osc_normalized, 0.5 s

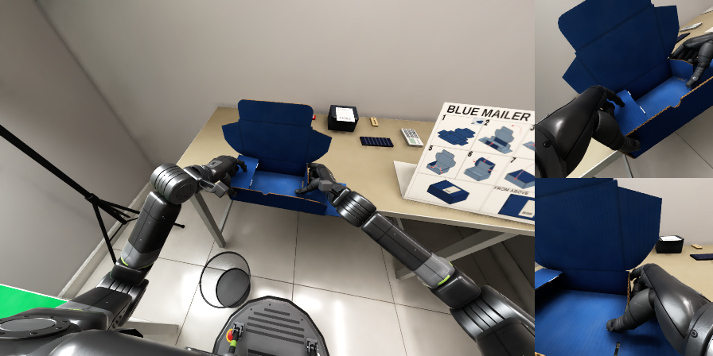R 546 -27 830, 31 69 -65, 94 -14 30, 59, tips 17 -4 124, 15 96 126, 6 44 75, -10 40 66, -22 40 59. L 474 176 870, 28 -26 -93, -93 19 -33, 52, tips 16 1 125, 16 -87 126, 6 -45 64, -10 -42 57, -21 -41 52. Base. Head 10 43. Camera 122 14 1311, 64 13 -76, 17 -98 -2

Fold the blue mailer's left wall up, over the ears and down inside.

[-0.002, -0.002, 0.002, 0.000, 0.000, 0.000, -0.25, -0.002, -0.004, -0.006, 0.004, 0.008, -0.004, 0.000, 0.000, 0.000, 0.000, 0.000, 0.000, 0.000, 0.000, 0.000, 0.003, 0.014, -0.046, -0.008, 0.121, 0.061, 0.01, -0.006, 0.029, -0.006, -0.001, -0.041, -0.004, 0.000, 0.008, 0.016, 0.001, 0.002, 0.015, 0.007, 0.005, 0.007, 0.000, 0.000, 0.000, 0.000, 0.000]
